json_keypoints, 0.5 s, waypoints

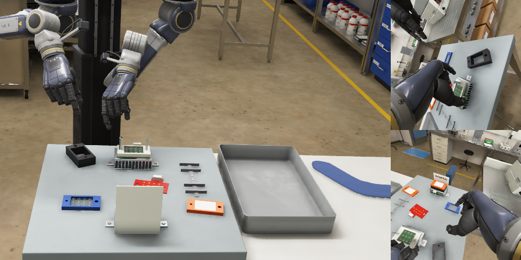R 467 -261 224, 16 40 -90, 93 -38 0, 39, tips 15 10 124, 15 84 125, 6 43 74, -10 40 66, -21 39 59. L 375 -111 119, 20 13 -97, -52 85 0, 49, tips 15 -3 125, 15 -91 126, 6 -44 74, -10 -40 66, -21 -39 60. Base. Camera 1785 -678 815, -78 46 -42, 47 88 10
{"right": {"points": [448.3, -308.9, 332.4, 439.9, -250.3, 223.9, 494.4, -272.4, 223.7], "thumb": [14.6, 9.6, 124.3], "index": [15.0, 83.9, 125.3], "middle": [6.2, 43.1, 73.7], "ring": [-10.2, 40.0, 65.7], "little": [-21.2, 39.0, 59.4]}, "left": {"points": [350.9, -126.3, 235.5, 356.5, -81.7, 119.0, 392.7, -140.9, 118.7], "thumb": [15.2, -3.0, 124.9], "index": [15.2, -91.0, 125.8], "middle": [6.1, -43.7, 74.1], "ring": [-9.9, -40.2, 66.3], "little": [-21.4, -38.9, 59.8]}, "base": [0.0, 0.0, 0.000]}

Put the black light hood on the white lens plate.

{"right": {"points": [448.1, -308.9, 332.4, 439.6, -250.4, 223.9, 494.3, -272.5, 223.7], "thumb": [14.5, 10.0, 124.3], "index": [14.9, 83.8, 125.3], "middle": [6.2, 43.2, 73.6], "ring": [-10.2, 40.1, 65.9], "little": [-21.5, 38.9, 59.5]}, "left": {"points": [320.1, -187.6, 210.3, 357.7, -148.1, 100.6, 373.8, -195.2, 100.5], "thumb": [15.7, -12.4, 124.5], "index": [15.7, -81.0, 125.4], "middle": [6.1, -43.7, 73.1], "ring": [-9.9, -40.2, 64.8], "little": [-21.3, -38.9, 58.7]}, "base": [-0.2, 0.1, 0.000]}
